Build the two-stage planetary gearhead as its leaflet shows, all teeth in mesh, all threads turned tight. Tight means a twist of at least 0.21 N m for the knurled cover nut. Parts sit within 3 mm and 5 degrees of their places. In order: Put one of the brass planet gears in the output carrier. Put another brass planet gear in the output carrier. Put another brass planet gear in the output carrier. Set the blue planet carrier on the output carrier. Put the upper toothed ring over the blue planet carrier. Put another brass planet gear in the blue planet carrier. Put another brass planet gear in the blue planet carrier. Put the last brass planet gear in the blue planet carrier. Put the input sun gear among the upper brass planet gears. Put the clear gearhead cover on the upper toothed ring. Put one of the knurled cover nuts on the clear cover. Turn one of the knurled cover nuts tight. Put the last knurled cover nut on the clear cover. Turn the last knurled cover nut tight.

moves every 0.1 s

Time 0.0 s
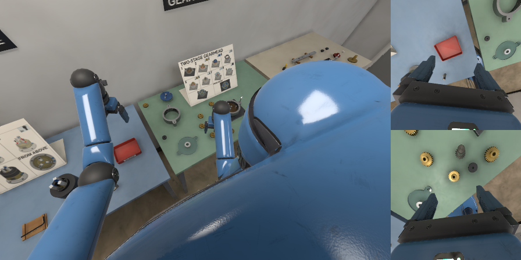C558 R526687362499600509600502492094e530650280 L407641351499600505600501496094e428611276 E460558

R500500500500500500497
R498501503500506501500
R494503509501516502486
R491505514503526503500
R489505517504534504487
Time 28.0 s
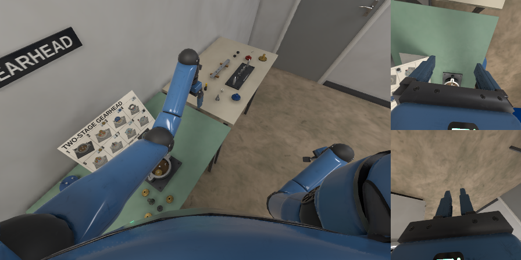C558 R662690305531593518484486598022e575646255 L506641381502600504574501433094e474611310 E500557

E658498
E647499
E628499
E602499
E571499
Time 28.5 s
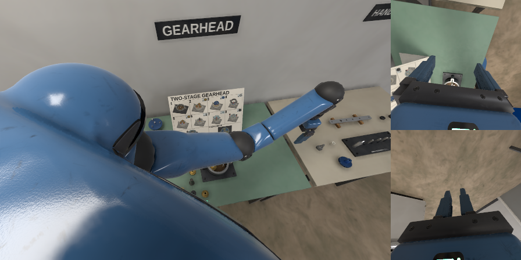C557 R671690177535593493553486584022e573646197 L604642337504600502511501401094e533611305 E541557

E540499
hold
hold
hold
hold
hold
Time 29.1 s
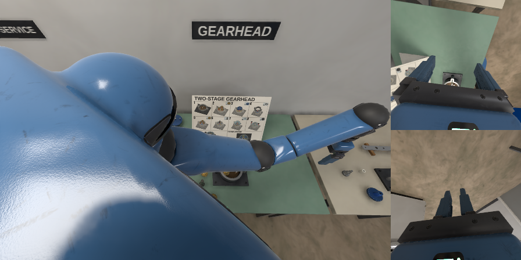C557 R658690145533593487568486572022e565646183 L622642315505600501492501400094e547611297 E552557

hold
L496501512501502499500
L491503524501505497491
L480510529503508493500
L469516529505511490482
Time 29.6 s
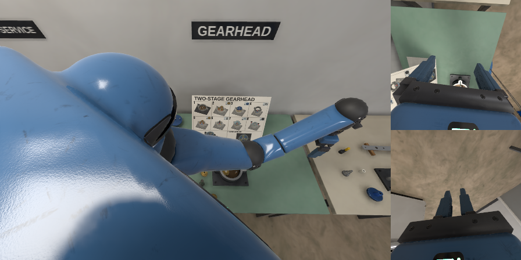C557 R658690145533593487568486572022e565646184 L618644323510599503485505401094e541617300 E552557

L461520525507512489500
L458522520508513491481
L456525516508513495500
L455526514507513498489
L454526512506514501500
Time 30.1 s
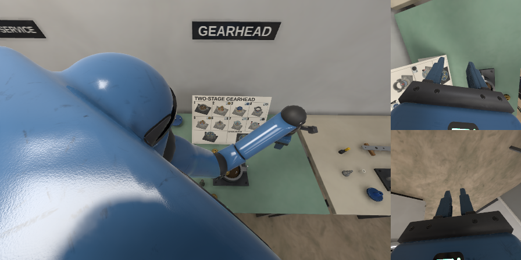C557 R658690145533593487568486572022e566646184 L595656334526596512463521409054e516638298 E552557

L453527511505514504492
L453528510505514505500
L453528509505514505495
L452528508504514504500
L452528507504514505500
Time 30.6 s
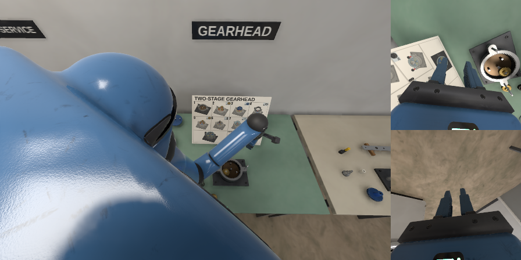C557 R658690145533593487568486572022e565646183 L566673340522597514436525427041e494647292 E552557

L453528506503514506500
L453529506501514508500
L453530505498513510500
L454531504496512511500
L457530504494511511500
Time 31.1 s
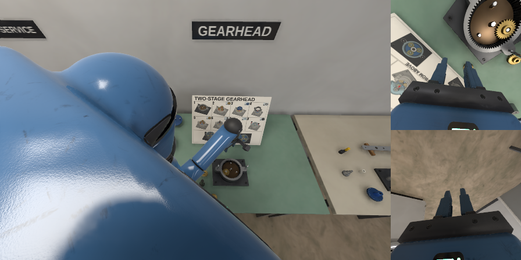C557 R658690145533593487568486572022e565646183 L541690343509599507417511445041e480650285 E552557

L461529503494510510500
L471524503495508507500
L481518502497505504500
L490511502499503502500
L495506501500502501500
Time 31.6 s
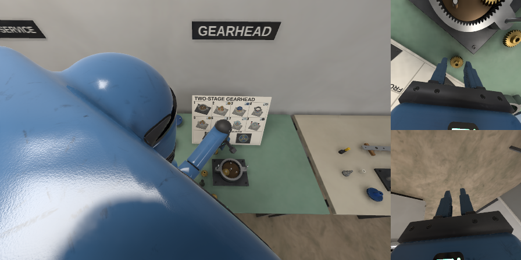C557 R658690145533593487568486572022e565646183 L529700344500600500411500455041e478650283 E552557

L498503501
hold
hold
hold
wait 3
L498507501500497500486
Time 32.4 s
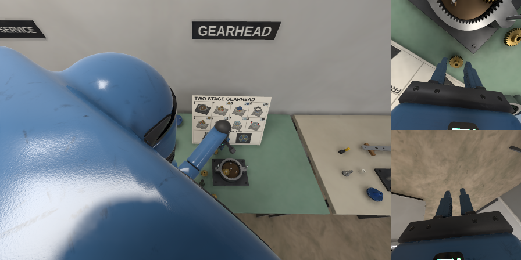C557 R658690145533593487568486572022e565646183 L529701344500600500411500455041e478650283 E552557

L496515501500494500500
L497515500500495500500
L499511500
L500506500
hold
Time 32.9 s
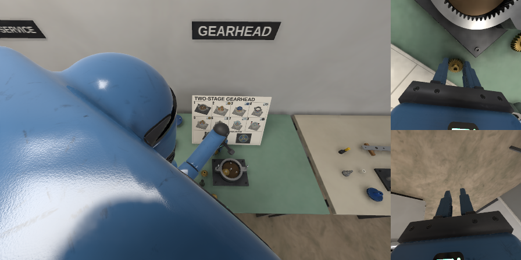C557 R658690145533593487568486572022e565646183 L528707345500600500413500450036e477650283 E552557

hold
L499500500500500500482
hold
hold
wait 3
L500496500
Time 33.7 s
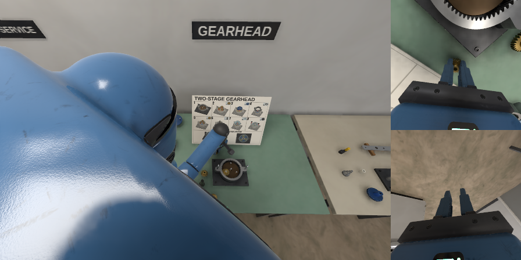C557 R658690145533593487568486572022e565646183 L527707345500600500413500450017e477650283 E552557

L501491499500501499500
L504483497502504498500
L507475494505508496500
L513469487507513494500
L518467480507517494500
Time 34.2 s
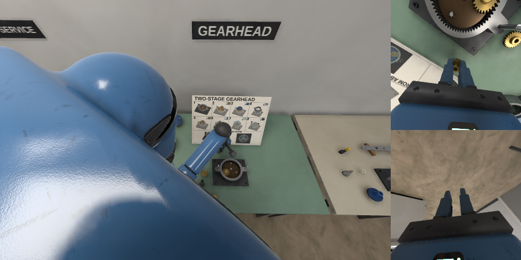C557 R658690145533593487568486572022e565646183 L532695340508599508407510464017e474650279 E552557

L522470473505520496500
L524475470502522500500
L524485469497521504500
L521494471494518508500
L515503479494513508500
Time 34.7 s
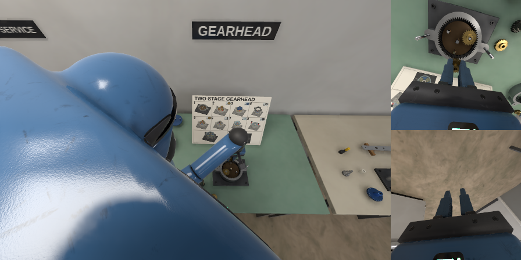C557 R658690145533593487568486572022e565646183 L544686324504600503400504500017e476650281 E552557

L508509487496508506500
L503510494498504503500
L501506498499502501500
L500502499
hold
